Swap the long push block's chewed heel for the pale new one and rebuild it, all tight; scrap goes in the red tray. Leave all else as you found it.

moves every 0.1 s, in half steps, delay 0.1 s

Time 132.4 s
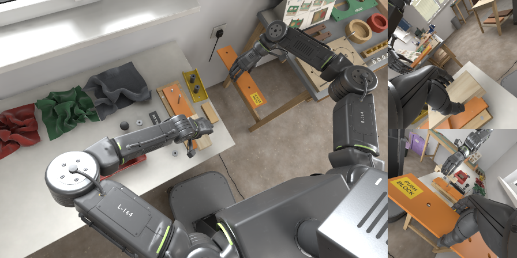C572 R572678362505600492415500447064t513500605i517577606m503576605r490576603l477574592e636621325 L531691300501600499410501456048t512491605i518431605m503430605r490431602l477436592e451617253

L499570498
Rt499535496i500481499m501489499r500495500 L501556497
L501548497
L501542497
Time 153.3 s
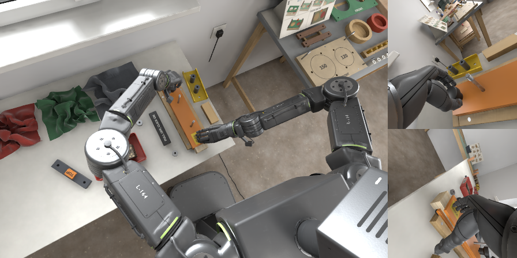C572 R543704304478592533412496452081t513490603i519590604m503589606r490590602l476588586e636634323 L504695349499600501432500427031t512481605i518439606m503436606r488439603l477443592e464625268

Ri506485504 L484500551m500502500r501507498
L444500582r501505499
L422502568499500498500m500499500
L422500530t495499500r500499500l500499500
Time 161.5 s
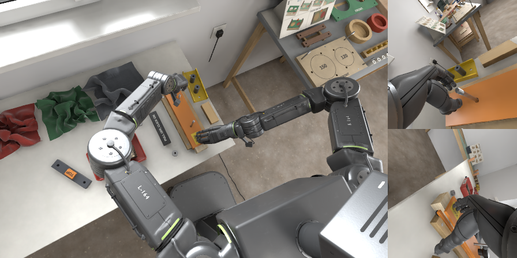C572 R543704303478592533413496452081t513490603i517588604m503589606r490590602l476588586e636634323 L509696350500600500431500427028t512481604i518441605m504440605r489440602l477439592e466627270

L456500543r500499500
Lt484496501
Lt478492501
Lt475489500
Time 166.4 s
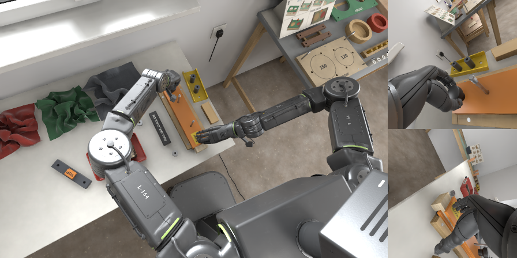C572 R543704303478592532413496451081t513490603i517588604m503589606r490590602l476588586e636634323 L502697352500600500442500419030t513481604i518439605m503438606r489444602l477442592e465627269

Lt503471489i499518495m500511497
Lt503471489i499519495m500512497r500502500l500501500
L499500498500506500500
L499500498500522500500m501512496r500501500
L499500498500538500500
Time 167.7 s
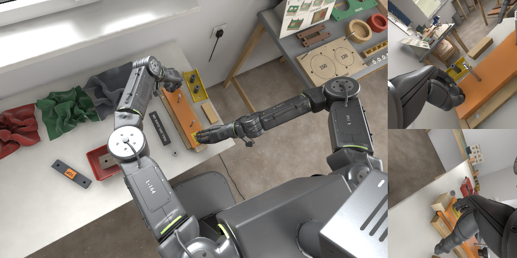C572 R543704303478592532413496451081t513490603i517588604m503589606r490590602l476588586e636634323 L502697352500600500407500462024t520478604i518442605m502441605r489447602l477444592e474635274

L500500500500536500500t490473489
Ri505487503 L498500501500522500500
Lt487474489
hold
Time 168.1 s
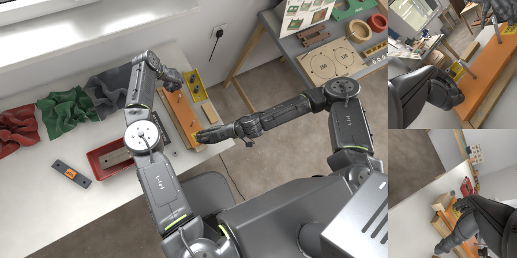C572 R543704303478592533413496452081t513490603i517588604m503589606r490590602l476588586e636634323 L502697352500600500402500480022t520477604i518443605m503441605r489447602l477444592e483636279

hold
Lt485474488
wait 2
L500500500500500500500
hold
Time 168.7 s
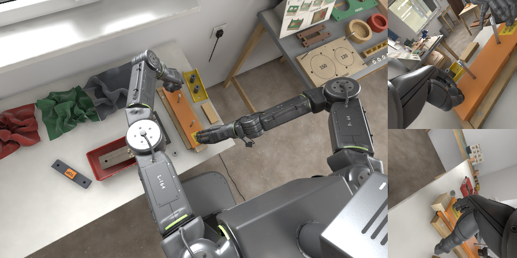C572 R543704303478592533413496452081t513490603i517588604m503589606r490590602l476588586e636634323 L502697352501600500402500481023t519477604i518443605m503440605r489446602l477444592e485636280

hold
Li500514495m502512496r501504499
hold
Lt491475490i499511496m501511496
L499500506t494489497i499504499m500505499r500501500
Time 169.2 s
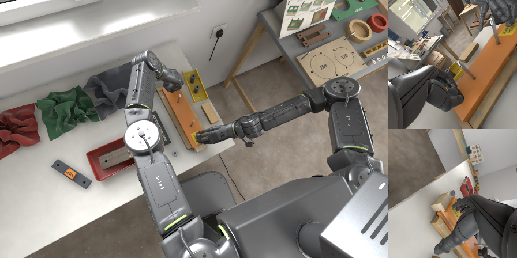C572 R543704303478592533413496451081t513490603i517588604m503589606r490590602l476588586e636634323 L502697351501600499402501481022t518477604i519446604m504440605r490447602l477444592e484636279

Lt499500500i499499500m499500500r500499500
L497498507501500502500t499501500i500498500m500499500r500498500l500499500
Lt498501500i500498500m500498500r500497500l500498500
Ri505487503 Lt497501500i500498500m500497500r500497500l500497500
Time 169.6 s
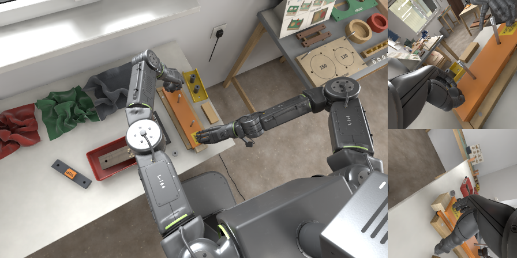C572 R543704303478592532413496451081t513490603i517588604m503589606r490590602l476588586e636634323 L502697352501600499402501481026t520480604i519443605m503439606r490446602l477444592e485636280

L498498501501500502500t497503500i500497500m500496500r500496500l500495500
Ri505487503 Lt494510500i499490500m500491500r500488500l500487500
Lt493513500i499488501r500488500l500487500
Lt494510500i499492500m500496499r500490500
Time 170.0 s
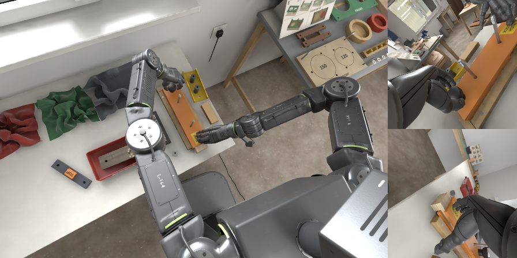C572 R543704303478592532413496451081t513490603i518588604m503589606r490590602l476588586e636634323 L502697353500600500402500481040t516486604i518435605m503432606r490437602l477434592e484636280

Lt498503500i500498500
Lt500499500
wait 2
Ll499500500
L501488497
R502514503 L501472497
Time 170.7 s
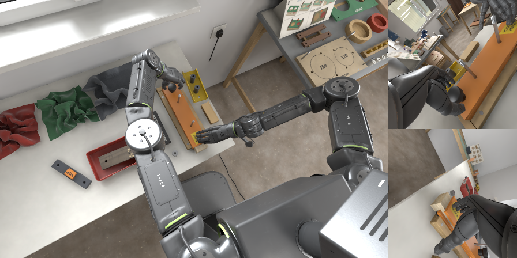C572 R543704303478592532413496451081t513490603i518588604m503589606r490590602l476588586e636634323 L502697353500600500402500481048t513492604i518431605m503430605r490430602l477428592e484636280

R502500503 L499444498
R502478503 L498418497
R504458521502500492500 L479412478500496500500
R509444547499500491500i502489502 L454422451500488500500
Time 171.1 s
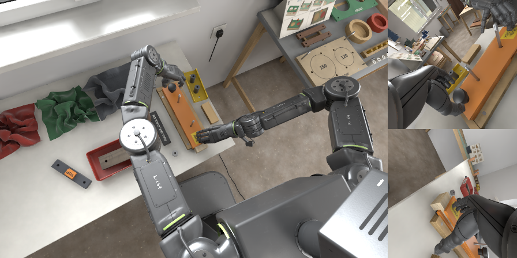C572 R543703304479592533412497452081t513490603i520586605m503589606r490590602l476588586e636633324 L502690353500600500402500481048t513491604i518431605m503430605r490430602l477428592e481633279

R512448576492500491500i498504499 L432448425500484500500e386472417
R513466599489500490500i496512497e470372513 L417474411500480500500e389482403
R507482613486502490500i496512497e452380510 L415494407499480498500e404492401
R495490620487506492500e459432508 L418506412499480498500e420498407
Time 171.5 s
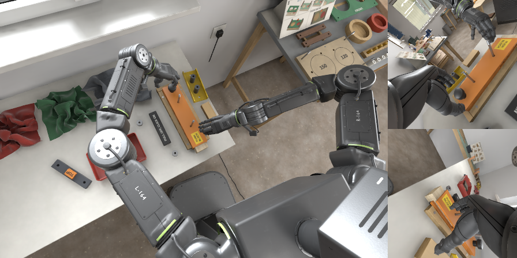C572 R545696313483594529413500451081t513490603i520582606m503589606r490590602l476588586e635618326 L494680345499600500403499475048t513491604i518431605m503430605r490430602l477428592e464628268

R484494618488508493500e474494505 L425510418499482498500e434498414
R473496616487508494500e484544505 L423514419499482498500
R461498619485506495500 L417516411499480498500
R451500626484506494500 L409520402497478499500
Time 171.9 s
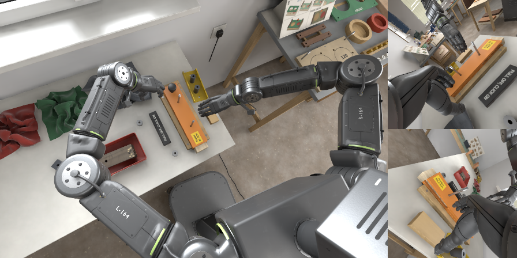C572 R544695331489597523411501454081t513490603i518589604m503589606r490590602l476588586e630612327 L481681332500600501406500465048t513491604i518431605m503430605r490430602l477428592e452627253

R443500631481508493500e416570507 L401522397498476501500
R441502629481508493500e394562503 L398524395498476501500
R443502624484508494500 L398524395500476500500
R453508600487508494500 L400522396500476500500
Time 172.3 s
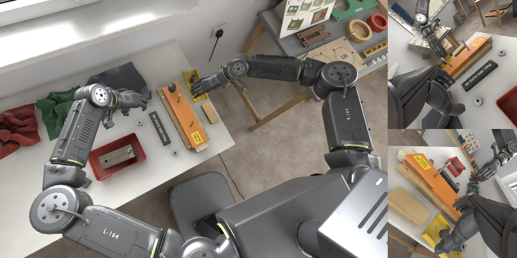C572 R536696352494599514410500457081t513489603i518589604m503589606r490590602l476588586e620623328 L466685317500600500412500453048t513491604i518431605m503430605r490430602l477428592e444627235

R469518566491506497500 L402522395500476500500
R484524534 L402520395500476500500
R494520516 L402522395498478501500
L402520395498476501500
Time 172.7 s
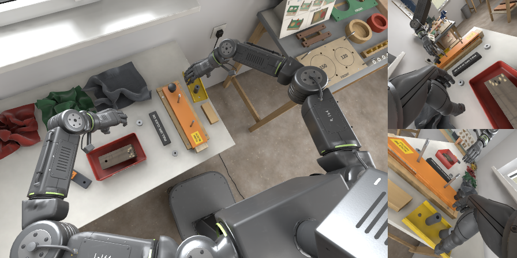C572 R529698365496600508409500460081t513489603i518589604m503589606r490590602l476588586e604630327 L450689301500600501418500442048t513491604i518431605m503430605r490430602l477428592e441627218

R501506502 L401522397498476501500
L401522397498476501500
L401522397498476501500
L400522396500476500500
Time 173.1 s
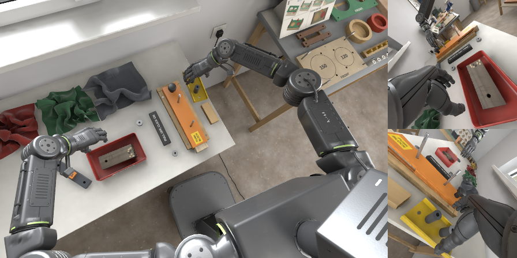C572 R529699366496600508408500460081t513489603i518589604m503589606r490590602l476588586e602632326 L434692285500600500427500432048t513491604i518431605m503430605r490430602l477428592e440625206

L400520396500476500500
R503498498 L407528403500478500500
L422544417498482501500
L444554441499486503500
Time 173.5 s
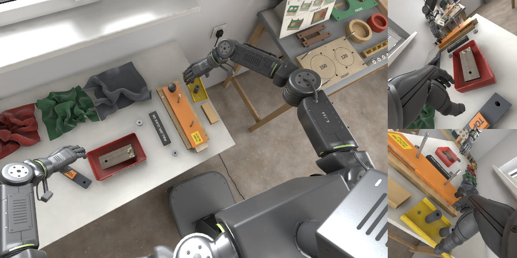C572 R529699366496600508408500460081t513489603i518589604m503589606r490590602l476588586e602632326 L418696269501600500436501423048t513491604i518431605m503430605r490430602l477428592e441624198

L467554464
L486544483e499514517
L497528492e496508519
hold
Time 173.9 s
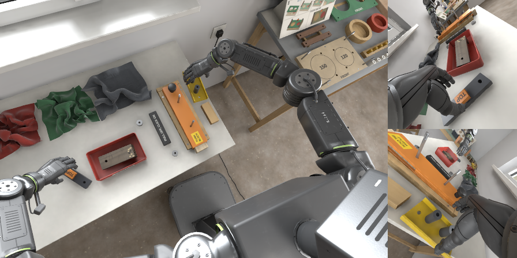C572 R529699366496600508408500460081t513489603i518589604m503589606r490590602l476588586e602632326 L411704262500600500441500420048t513491604i518431605m503430605r490430602l477428592e441626199

hold
hold
hold
L504498499500500500500
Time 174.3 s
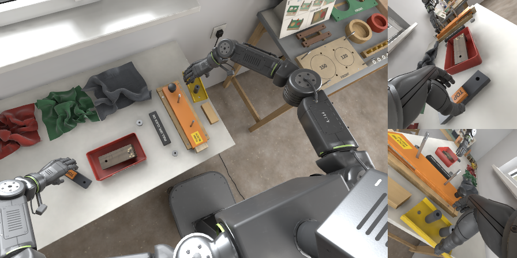C572 R529699366496600508408500460081t513489603i518589604m503589606r490590602l476588586e602632326 L410706262500600500441500419048t513491604i518431605m503430605r490430602l477428592e441626200

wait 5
L502498499
R503500498
R503514498
R503532498
R503550498
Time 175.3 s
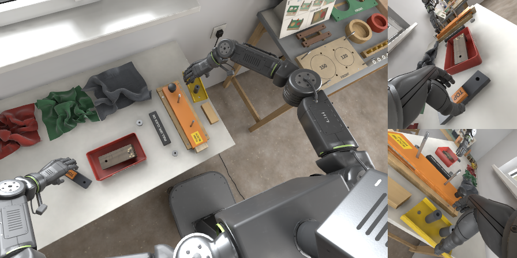C572 R529700366496600508408500460081t513489603i518589604m503589606r490590602l476588586e602632326 L410706262500600500441500419048t513491604i518431605m503430605r490430602l477428592e441626200

R503558498
R502558496
R502550496
R502536496
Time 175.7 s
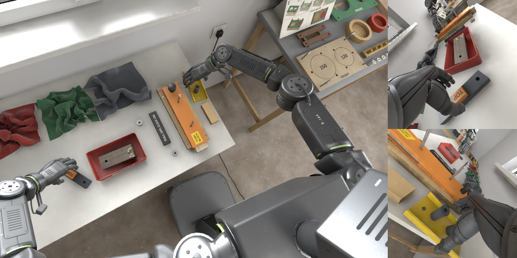C572 R529708366496600508408500460081t513489603i518589604m503589606r490590602l476588586e598638324 L410706262500600500441500419048t513491604i518431605m503430605r490430602l477428592e441626200

hold
R503508498
hold
hold
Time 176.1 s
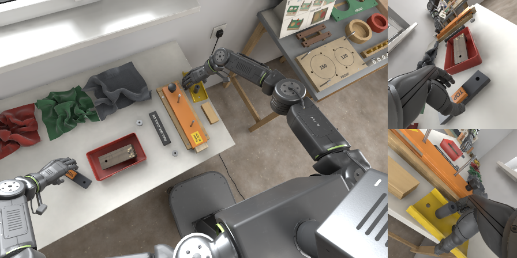C572 R529713366496600508408500460081t513489603i518589604m503589606r490590602l476588586e595641322 L410706262500600500441500419048t513491604i518431605m503430605r490430602l477428592e441626200

hold
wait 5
R505498497t500508501i500494501m500497499r500497500l500498501
Rt500511501i500491501m500495499r500495500l500497502
Rt500510501i500492501r500495500
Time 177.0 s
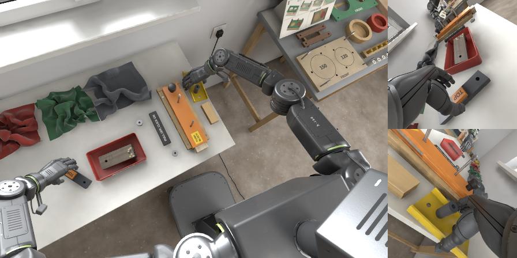C572 R529713366496600508408500460080t513494604i518585605m503587605r490588602l476586587e595642322 L410706262500600500441500419048t513491604i518431605m503430605r490430602l477428592e441626200

Rt500508500i500494500m500494500r499495500
Rt500502500i500494500m500494500r499495500l501497502
R503498498i500499500m500494500r500495500l501496502
Rm500494501r500495500
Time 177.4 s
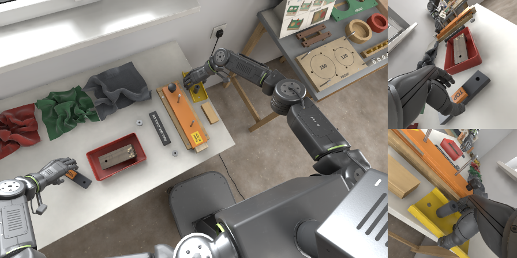C572 R529713366496600508408500460067t513500604i518580605m503580605r489582602l476583588e595642322 L410706262500600500441500419048t513491604i518431605m503430605r490430602l477428592e441626200

Rt500504501i500497501m500499501r500494500l500497501
Rt500516500i499490501m500497500r500494500l500493503
R503496498t501530498i499484500m500494499r500497500
R503482498t502539494i499480499m500491499r500496500
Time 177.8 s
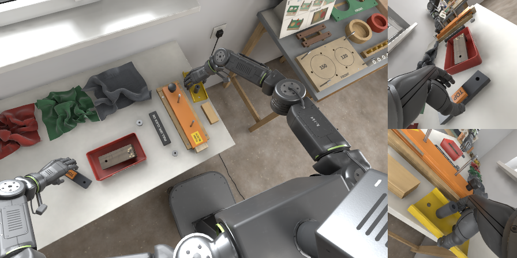C572 R529713366496600508408500460066t513500604i518579605m503579605r489577602l477577591e595642322 L410706262500600500441500419048t513491604i518431605m503430605r490430602l477428592e441626200

R503464498e513472513
R503434498t501537494i500479500m501490500r501495500
R505406497
R504380495 L503498498
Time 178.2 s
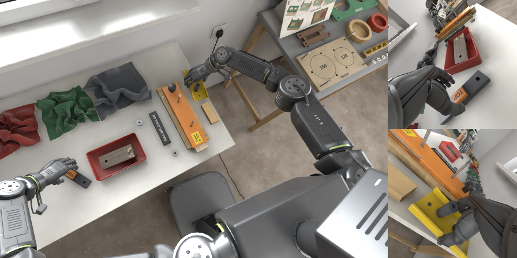C572 R529707366496600508408500460064t514502604i518579605m503579605r489578602l477574592e598638324 L410706262500600500441500419048t513491604i518431605m503430605r490430602l477428592e441626200

R501364487
R494362466500496500500e539408520
R485372438500494500500
R477406403500490500500
